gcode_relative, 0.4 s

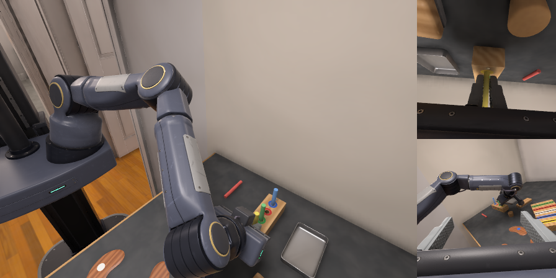R 404 -47 262, 30 95 -7, 90 -31 -30, 110. L 596 401 57, -15 73 -66, -98 -20 0, 9. Camera 764 167 483, -67 48 -56, 60 80 -3

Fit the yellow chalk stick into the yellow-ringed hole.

T1 G91 G1 X-0.2 Y-0.4 Z0.1
T2 G91 G1 X-0.1 Y0.4 Z-2.6 A0.2 B0.0 C-0.4 S24.2
